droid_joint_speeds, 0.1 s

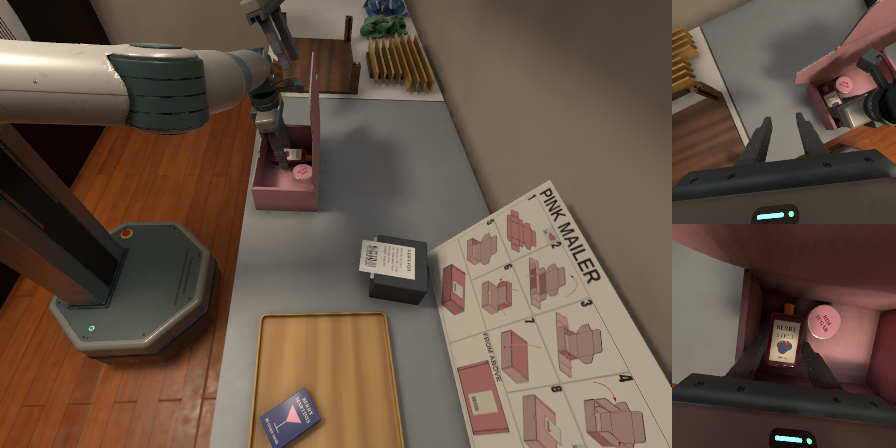R joints 88 1 -113 84 78 -66 92, 627 82 21, 21 -1 -98, -6 -100 0, 66. L joints 94 55 -95 115 74 -68 44, 645 258 202, 40 -16 -90, -34 -94 2, 45. Torso joints 721. Base. Camera 685 -613 660, 9 58 -81, 100 -6 6

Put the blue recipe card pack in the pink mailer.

[0.31, 0.10, 0.21, 0.24, 0.23, -0.24, -0.01, 0.48, -0.01, 0.00, 0.00, 0.01, -0.02, 0.01, 0.01, 0.65, 0.008, 0.000, 0.000, 0.00]
